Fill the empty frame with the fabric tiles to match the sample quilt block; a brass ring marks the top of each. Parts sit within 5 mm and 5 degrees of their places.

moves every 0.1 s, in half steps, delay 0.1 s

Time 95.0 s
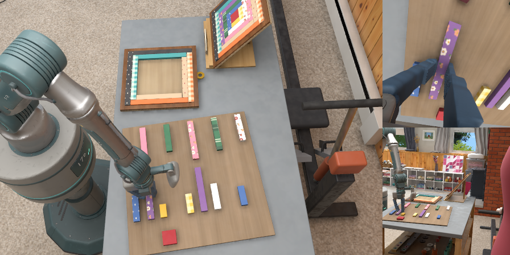C561 R459790346507600501599493512021e417640365

R498476502500500500492
R497458508
R495452536500502500500
R495458568
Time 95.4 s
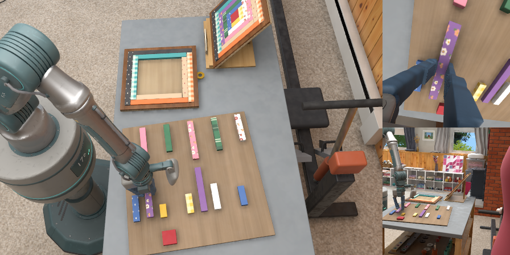C561 R459784347507600501599493512020e414637367

R494472594500502500500
R495486604
R495494608502502500500
R493496610502504500500
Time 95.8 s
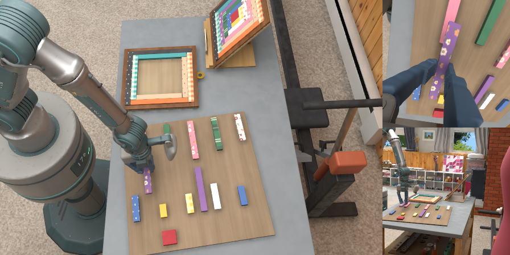C561 R458779367507600500599493511020e409632378

R494498610
R493498610502502500500
R493498610502502500500
R492500610502504500500
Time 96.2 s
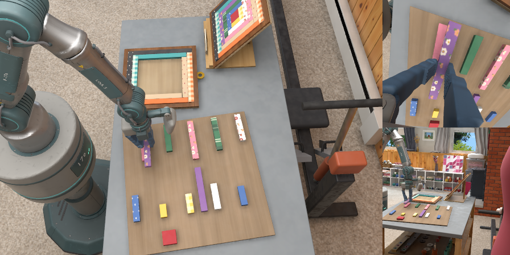C561 R457779390506600499599494508020e409630390

R492500610
R493498610504502500500
R494498608504502500500
R492498608504504500500
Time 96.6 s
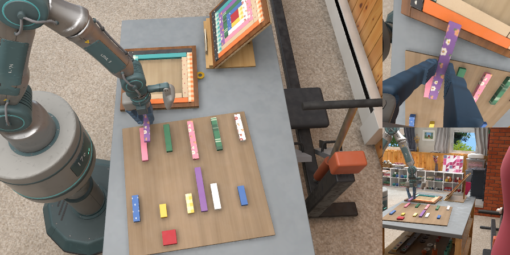C561 R456779413506600499600494506020e408630403

R493498608
R494498610502502500500
R494500608502502500500
R493500608502502500500
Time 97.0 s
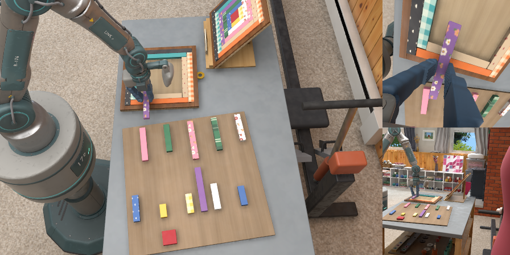C561 R455779436506600499600494504020e407632415

R494498604504504500500
R494498600
R493502584
R494506568502502500500
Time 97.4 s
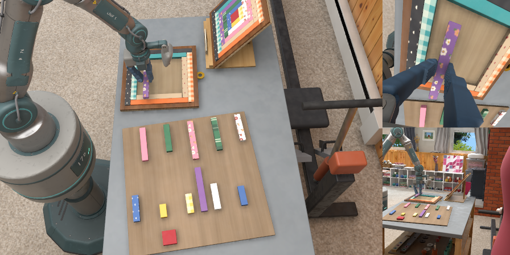C561 R454779458507600500600493502020e407635426

R497512542
R498516518
R498510504
hold
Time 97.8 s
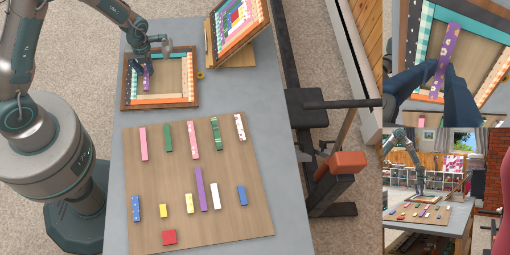C561 R454783466506600500600494501020e408639432

hold
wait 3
R498496496
hold
hold
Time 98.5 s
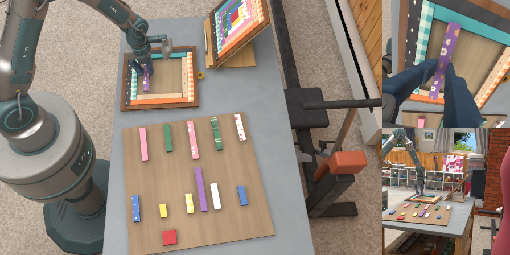C561 R454782466507600500600493501020e408639432

hold
R494508500504500498500
R488516502508500494500
R490516500
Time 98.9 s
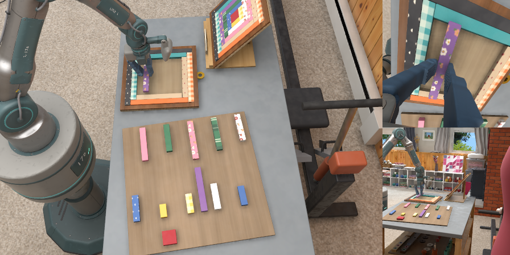C561 R453784466507600502600493501020e408639432

R494510498
R498508496
R498506496498502500500
R498508498494502500500
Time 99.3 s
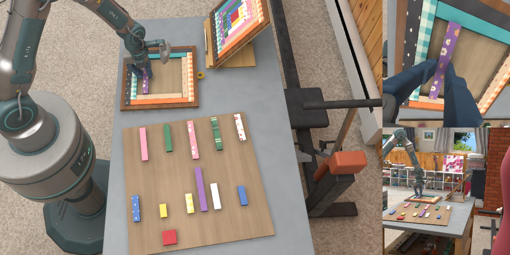C561 R452787466509600503600491500020e409640433

R498512500494500500510
R498510498496498500505
hold
R498496498500500498500
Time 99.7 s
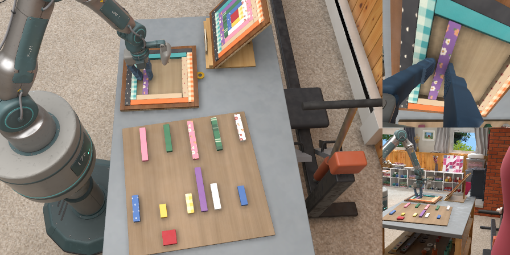C561 R452789466509600500600491501026e410642435

R498494498500500502500
R498490498500500516500
R496488498500500528500
R484490498500500522500
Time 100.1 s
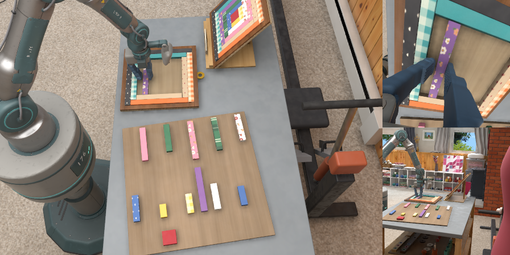C561 R452788465502600500600498501026e411642435

R472494500
R468496500
R476498498
R484498498
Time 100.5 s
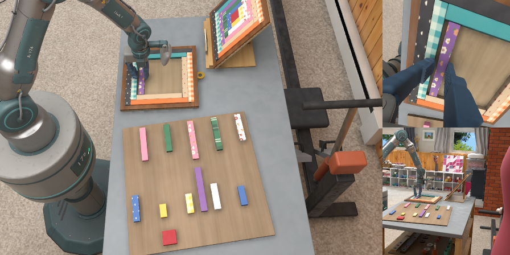C561 R447787466495600499600505501026e412642434

R492498500502500500500
R494498500
hold
hold
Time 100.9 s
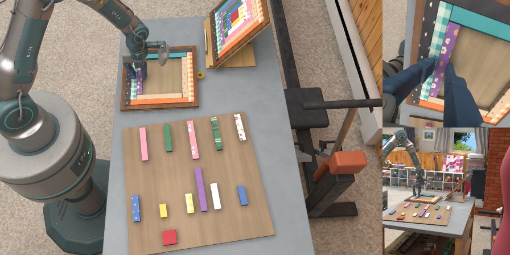C561 R446788466495600500600505501026e411642434

R498496498
hold
R500496498
R504496498
R506484498500498500500
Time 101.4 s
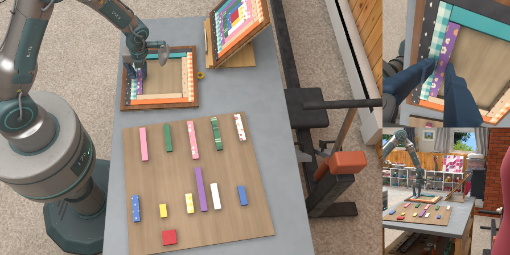C561 R446787466495600500600505501026e411641434

R502466498
R502452488500490498500
R507448474500474498500
R516452455500458498500
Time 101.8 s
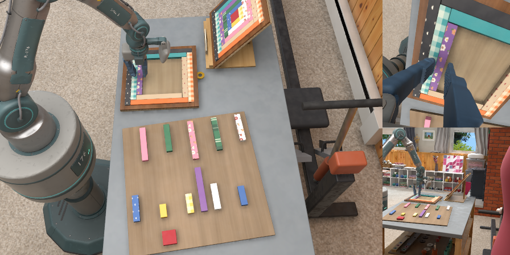C561 R447782465495600500600505504026e408638431

R525460436498446498500
R532470423498438498500
R536478413501430498500
R538486407501426498500
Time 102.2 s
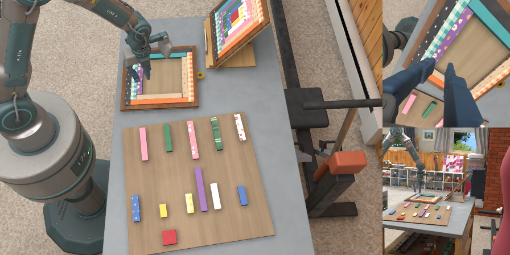C561 R453773452497600499591503541026e405633422

R537490405499426497500
R538494406500426497500
R538496405500426497500
R540498404501426497500
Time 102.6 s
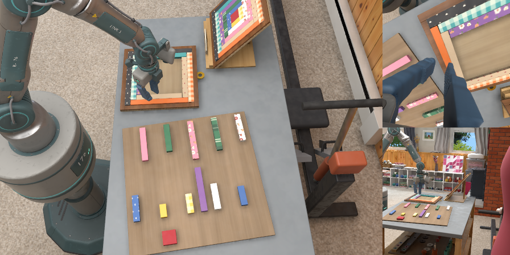C561 R461771433499600499556501583026e407631412

R538498404501426497500
R537498406499426498500
R537498406500426500500
R537500405500426500500
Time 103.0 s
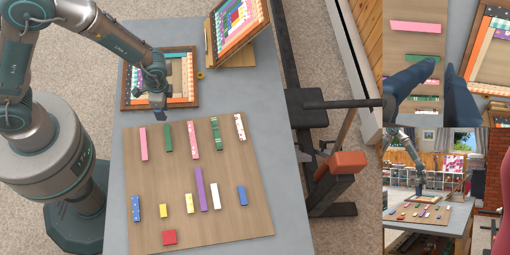C561 R470771413500600501504499600026e411632402

R539498404500428500500
R538498404500428500500
R538498405500426500500
R537498406499426502500
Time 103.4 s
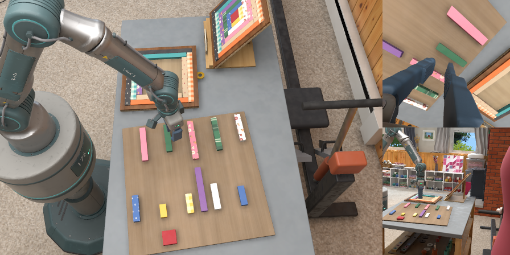C561 R478771392499600503451497587026e416635392

R536498407499426502500
R537498407499426501500
R537498405498426501500
R537500409499428503500
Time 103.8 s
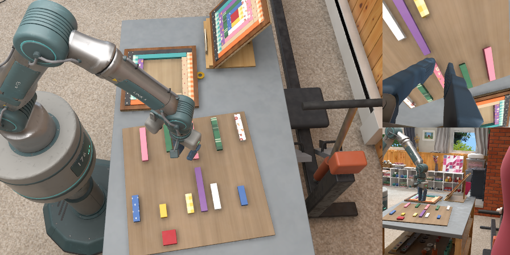C561 R487771372496600503413495548026e422639382

R533500417499434503500
R528500428498444500500
R524502439498456500500
R518506456496472500500
